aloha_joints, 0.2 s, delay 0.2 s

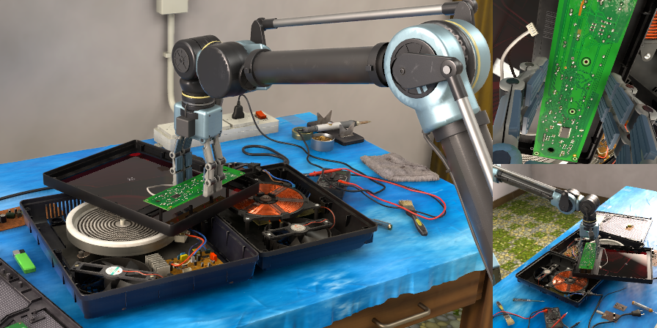R joints -42 34 104 -1 89 78, 861 538 116, 1 -1 -100, -59 -81 0, 65. Camera -644 451 772, 92 -1 -38, 1 -100 4
[-0.733, 0.589, 1.809, -0.020, 1.559, 1.368, 0.54]

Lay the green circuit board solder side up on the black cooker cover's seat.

[-0.731, 0.580, 1.835, -0.021, 1.565, 1.366, 0.46]
